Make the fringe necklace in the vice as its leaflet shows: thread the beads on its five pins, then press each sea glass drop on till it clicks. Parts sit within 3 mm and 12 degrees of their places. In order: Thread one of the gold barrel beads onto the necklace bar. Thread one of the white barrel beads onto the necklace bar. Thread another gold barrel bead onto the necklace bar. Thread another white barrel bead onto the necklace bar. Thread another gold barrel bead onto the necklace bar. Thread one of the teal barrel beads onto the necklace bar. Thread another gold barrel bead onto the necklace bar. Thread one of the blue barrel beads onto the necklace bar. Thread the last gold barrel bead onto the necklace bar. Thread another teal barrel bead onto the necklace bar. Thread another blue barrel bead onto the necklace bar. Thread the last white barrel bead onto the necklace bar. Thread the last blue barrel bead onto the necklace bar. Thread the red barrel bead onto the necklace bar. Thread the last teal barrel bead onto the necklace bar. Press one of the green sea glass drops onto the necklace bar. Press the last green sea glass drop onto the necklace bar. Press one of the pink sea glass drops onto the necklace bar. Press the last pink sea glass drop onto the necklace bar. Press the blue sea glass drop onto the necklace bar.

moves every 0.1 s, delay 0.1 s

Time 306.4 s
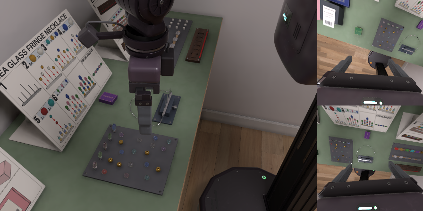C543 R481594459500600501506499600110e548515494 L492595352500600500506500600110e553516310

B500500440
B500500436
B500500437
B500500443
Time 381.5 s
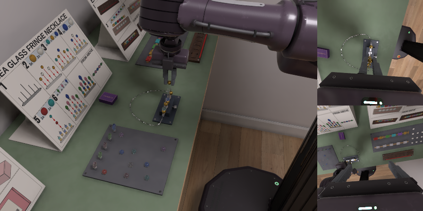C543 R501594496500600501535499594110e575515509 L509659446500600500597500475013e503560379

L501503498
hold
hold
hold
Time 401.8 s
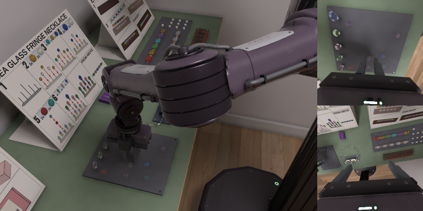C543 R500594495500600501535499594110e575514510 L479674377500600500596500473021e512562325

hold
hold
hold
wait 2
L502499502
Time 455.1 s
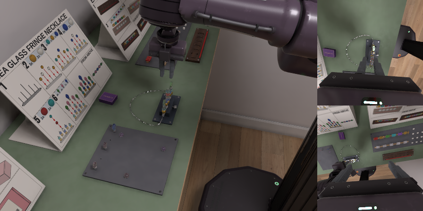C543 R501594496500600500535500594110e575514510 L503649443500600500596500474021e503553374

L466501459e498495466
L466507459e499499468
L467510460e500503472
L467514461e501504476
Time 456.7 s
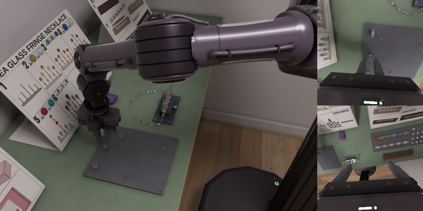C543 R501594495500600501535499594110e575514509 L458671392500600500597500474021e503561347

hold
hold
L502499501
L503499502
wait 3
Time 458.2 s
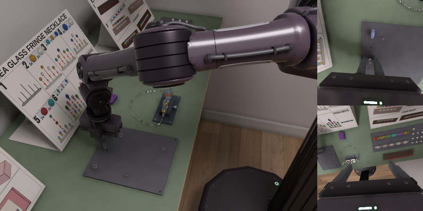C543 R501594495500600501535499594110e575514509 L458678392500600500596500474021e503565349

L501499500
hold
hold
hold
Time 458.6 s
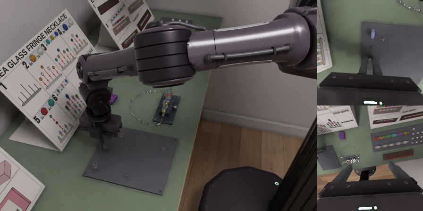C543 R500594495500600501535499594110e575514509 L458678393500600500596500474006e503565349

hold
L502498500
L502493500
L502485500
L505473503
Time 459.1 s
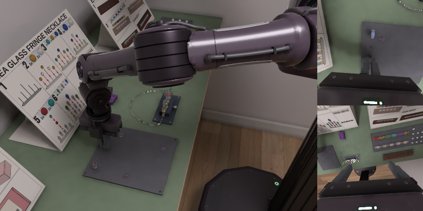C543 R500594495500600501535499594110e575514509 L458676393500600500596500473006e503564348

L508463507
L518464515
L528471523
L533478528
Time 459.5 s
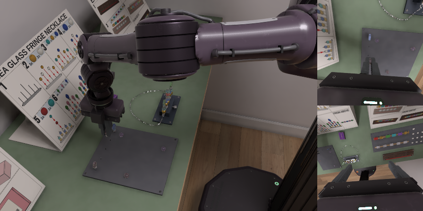C543 R501594495500600501535499594110e575514509 L464662397500600500596500474006e504557345

L536484531
L537489532
L538493532e497496517
L538496533
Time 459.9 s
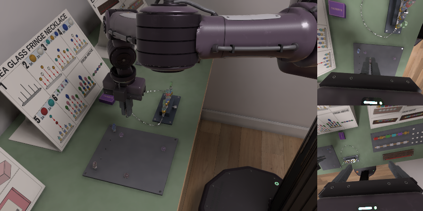C543 R501594495500600501535499594110e575515509 L479655411500600500596500474006e503555349

L538497532
L537499532
L536502531
L532503526
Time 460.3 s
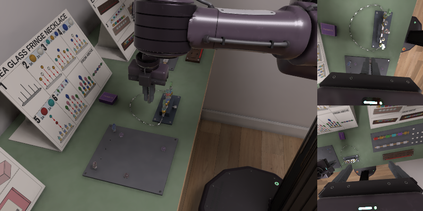C543 R501594495500600501535499594110e575515509 L496655425500600500596500474006e502556360

L525504520
L516505514501500500500
L509504508e500501510
L505502502
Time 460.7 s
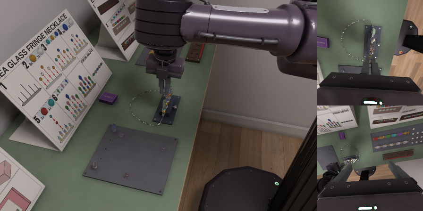C543 R501594496500600501535499594110e575515509 L505657434500600500596500474006e502558366

hold
hold
hold
hold
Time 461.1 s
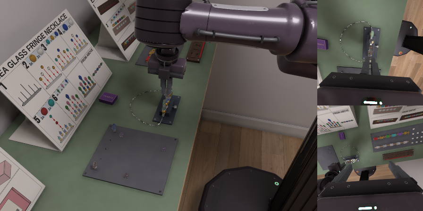C543 R501594496500600501535499594110e575515509 L506657434500600500596500474006e502558367

hold
hold
L500500499
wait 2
L501499499
hold
L501501499
L501505500
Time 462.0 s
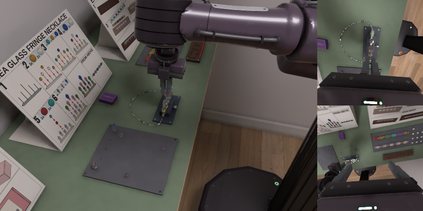C543 R501594496500600501535499594110e575515509 L505658434500600500596500474006e502558366

L501507500
L501507500
L501506500
L501507499
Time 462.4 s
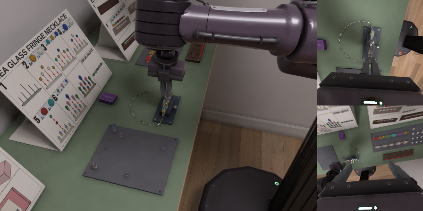C543 R501594496500600501535499594110e575515509 L505661434500600500596500474006e502560367

L501507499
L501507499
L501508499
L501509499
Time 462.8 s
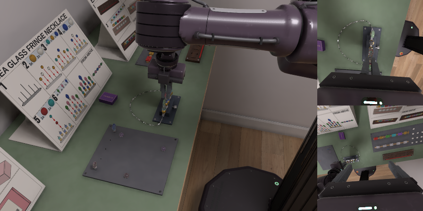C543 R501594495500600501535499594110e575515509 L505663434500600500596500474006e502561368

L501507498
L501503498
L501500498
L501498498
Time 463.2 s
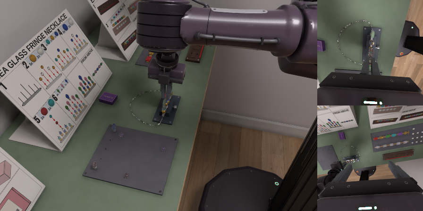C543 R501594496500600500535499594110e575515509 L505663434500600500596500474006e502561367

L501496498
hold
hold
L501498499499500500515
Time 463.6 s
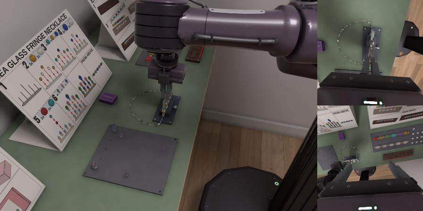C543 R500594496500600500535499594110e575515509 L506663434500600500596500474006e502561367

L500499499
hold
hold
L501500499
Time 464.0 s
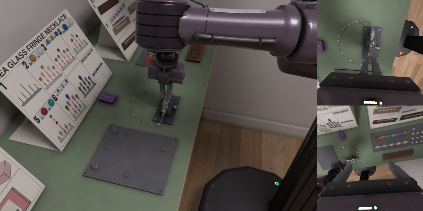C543 R501594496500600501535499594110e575515509 L505662434500600500596500474021e502561368

hold
hold
hold
L501491499
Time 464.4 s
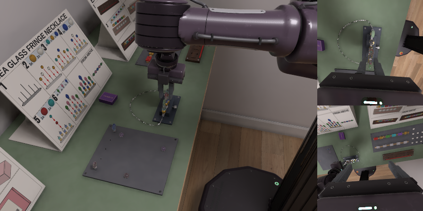C543 R501594496500600501535499594110e575515509 L505663434500600500596500474021e502561368

L500482499
L497470496
L493462489e502472486
L483468477e504468478
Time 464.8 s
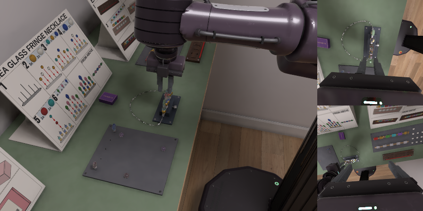C543 R501594496500600500535499594110e575514509 L504651432500600500596500474021e502553364

L472480466e505479470
L467493460e505492467
L466503459e504500469
L466510459
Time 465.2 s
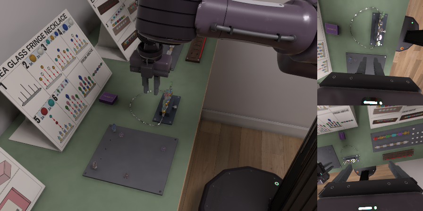C543 R501594495500600501535499594110e575515509 L490646416500600500596500474021e504548349

L467514460
L468516461
L468517462
L469519462
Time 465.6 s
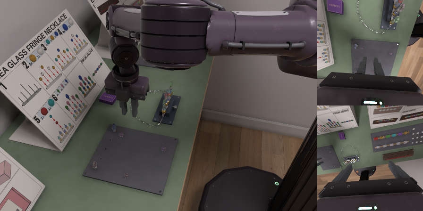C543 R501594495500600501535499594110e575514510 L474654398501600500596499474021e506552340

L469521462
L470522462
L471522465
L474521470
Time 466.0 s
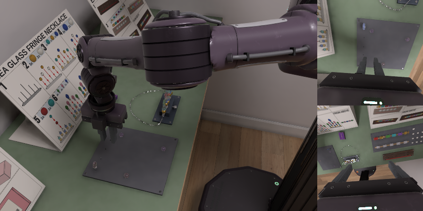C543 R500594495500600501535499594110e575514510 L460664382501600500596499474021e507557336

L480518476e497518503
L487513484e498517503
L494508490500499501500e498511502
L498503497e499507503
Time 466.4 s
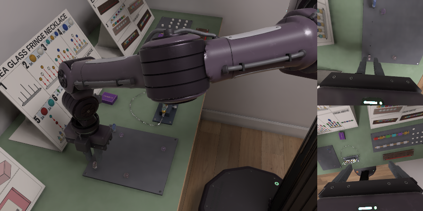C543 R500594495500600501535499594110e575515509 L453671374500600500597500474021e506563336

Le498503504
hold
hold
hold
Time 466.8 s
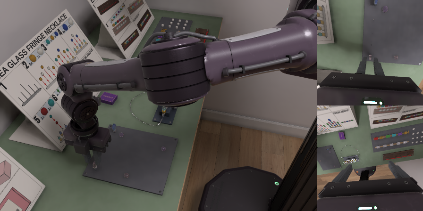C543 R500594495500600501535499594110e575515509 L453671374500600500597500474021e506563336

L502499500
L502504500
L502514501
L502517502
L501512502
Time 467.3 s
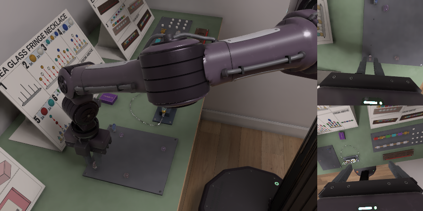C543 R501594495500600501535499594110e575515509 L453675374500600500597500474021e506566338

L501506501
hold
hold
L502499500500500500479
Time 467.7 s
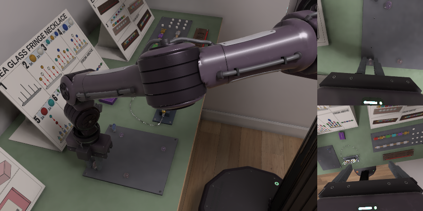C543 R500594495500600501535499594110e575515509 L453678374500600500597500474021e506567339

hold
hold
hold
hold
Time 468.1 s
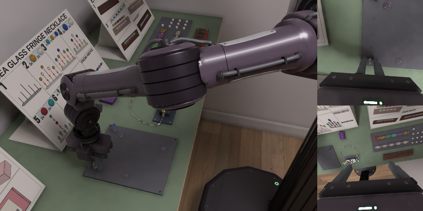C543 R500594495500600501535499594110e575515509 L453678374500600500597500474007e506567339

hold
L502497500
L502491500
L503483501
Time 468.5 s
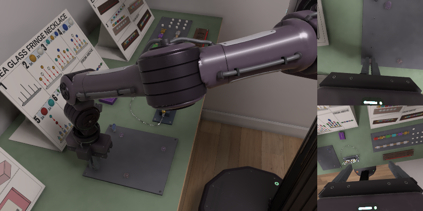C543 R500594495500600501535499594110e575515509 L453677374500600500597500474006e506566338

L506471506
L510462512
L518463522
L526469532e499484504
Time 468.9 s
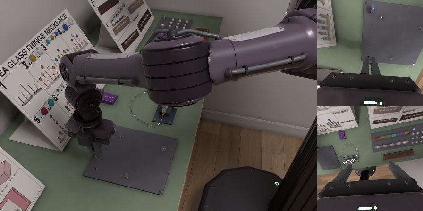C543 R501594495500600501535499594110e575515509 L458662380500600500597500474006e507560334

L530476538
L531481541
L532485541
L532486541
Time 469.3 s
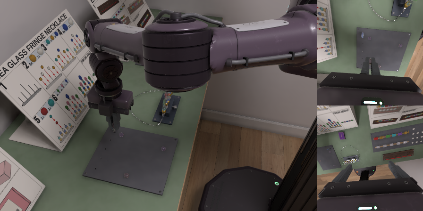C543 R501594495500600501535499594110e575514510 L471654397500600500597500474006e506556338

L533489541
L534491542e493496526
L533493542e493496532
L533495542e494492535
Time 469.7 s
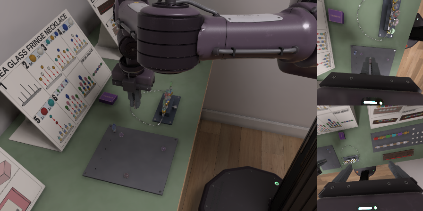C543 R501594495500600501535499594110e575514509 L485650415500600500597500474006e503554349

L533498542e496492539
L533500542e497500538
L533503541e499505540
L532506540501501500500
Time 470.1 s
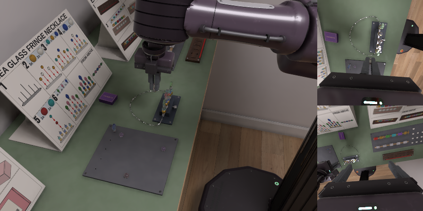C543 R501594496500600501535499594110e575515509 L500650434500600500597500474006e502553366

L527512533
L520515525
L512514514
L506511505
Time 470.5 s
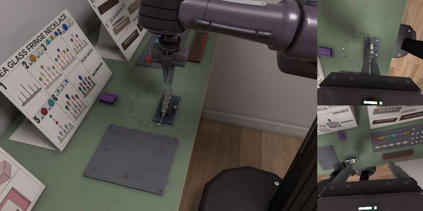C543 R501594496500600500535500594110e575515509 L509656446500600500596500473006e503558378

hold
L501501499
hold
hold
L500503499
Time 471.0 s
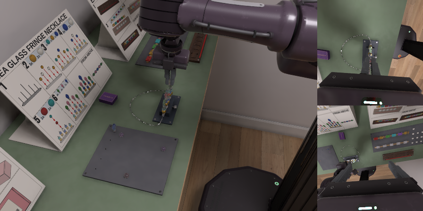C543 R501594496500600501535499594110e575515509 L509658446500600500596500473006e503559378

L499506499499499500500
L500507499
L500507498
L501507498
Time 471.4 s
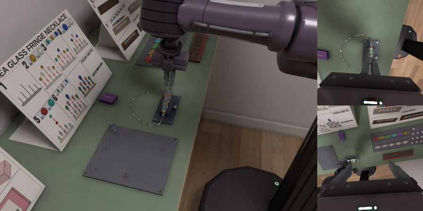C543 R501594496500600500535499594110e575515509 L509660446500600499597500474006e503561379

L501507499
L500507499
L500507499
L500508499
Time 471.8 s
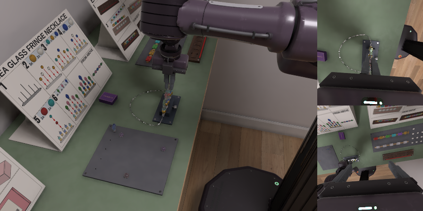C543 R501594496500600501535499594110e575515509 L509663446500600499597500474006e503562380

hold
L500505498
L500501498
L500498498
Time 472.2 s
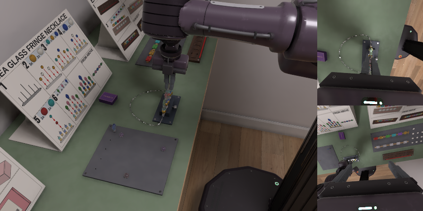C543 R501594496500600500535500594110e575515509 L509663446500600500597500474006e503562380

L500496498
hold
hold
L500497498500500501515
